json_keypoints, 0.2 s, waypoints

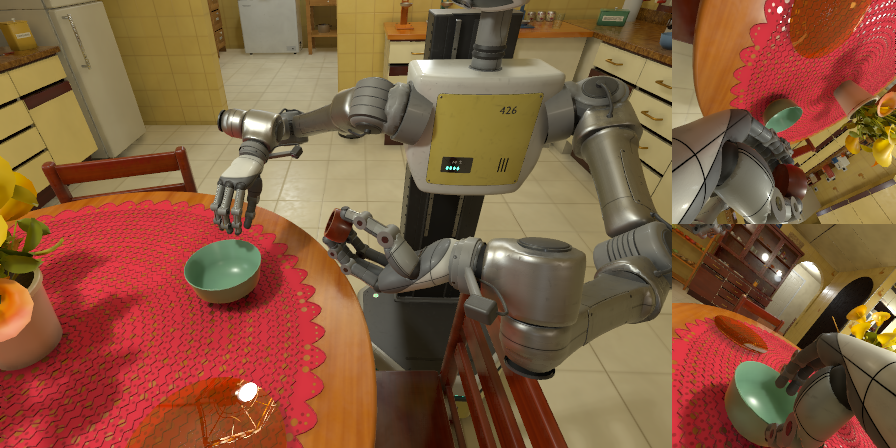R 298 -517 111, 43 -10 -90, 87 -21 44, 42, tips 14 22 134, 25 80 135, 6 80 136, -11 80 131. L 525 -296 273, -42 -81 42, 22 36 91, 34, tips 14 -24 134, 25 -74 136, 7 -76 135, -11 -69 131. Camera 909 -280 564, -80 -5 -59, -5 100 -2
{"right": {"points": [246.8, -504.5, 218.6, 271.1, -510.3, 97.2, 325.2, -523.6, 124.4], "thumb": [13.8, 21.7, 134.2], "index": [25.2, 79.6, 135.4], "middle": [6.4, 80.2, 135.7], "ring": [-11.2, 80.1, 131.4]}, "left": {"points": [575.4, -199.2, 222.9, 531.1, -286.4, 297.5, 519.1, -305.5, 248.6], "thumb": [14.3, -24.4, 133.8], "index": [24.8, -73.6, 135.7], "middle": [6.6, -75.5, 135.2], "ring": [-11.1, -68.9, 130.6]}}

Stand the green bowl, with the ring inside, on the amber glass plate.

{"right": {"points": [249.4, -505.2, 206.3, 278.4, -512.1, 87.3, 323.0, -523.1, 109.8], "thumb": [14.8, 27.6, 134.2], "index": [25.2, 74.6, 135.4], "middle": [6.5, 74.2, 135.7], "ring": [-11.2, 75.0, 131.4]}, "left": {"points": [581.0, -200.5, 224.3, 529.4, -289.2, 289.5, 522.3, -302.8, 253.6], "thumb": [13.3, -34.5, 131.8], "index": [23.9, -66.5, 133.4], "middle": [6.6, -72.7, 134.4], "ring": [-11.1, -69.5, 131.3]}}
